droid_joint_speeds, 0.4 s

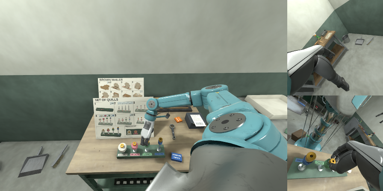R joints 40 70 -67 97 110 -64 -95, 312 -325 960, 0 -1 -100, -27 96 -1, 13, tips 15 34 123, 24 63 125, 6 62 124. L joints 38 119 -38 135 71 -57 71, 330 461 1231, 1 0 -100, -87 -50 -1, 96, tips 15 12 123, 21 -106 124, 4 -106 125. Torso joints 469. Base. Head -46 36. Camera 87 -63 1541, 56 -58 -59, -72 -70 0

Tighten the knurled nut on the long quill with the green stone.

[-0.36, 0.47, -0.08, 0.58, -0.42, 1.44, 1.69, 1.00, 0.000, 0.000, 0.000, 0.000, 0.000, 0.000, 0.000, 0.000, 0.000, 0.00, 0.00, 0.01, 0.00, 0.00, 0.00, 0.00, 0.00, 0.000, 0.000, 0.000, 0.000, 0.000, 0.000, 0.000, 0.000, 0.000, 0.000, 0.000, 0.000, 0.000, 0.00, 0.00]
